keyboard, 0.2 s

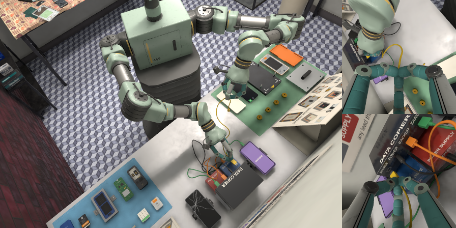R 128 985 313, 50 54 -68, -40 84 37, 0, tips 0 -8 146, 5 1 148, -7 2 148. L 139 855 529, -29 86 -41, -52 22 83, 0, tips 0 6 133, 7 -5 134, -7 -5 133. Base. Camera 1873, -11 87 48, 99 12 0

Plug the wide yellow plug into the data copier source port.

R> d4 s1 e1
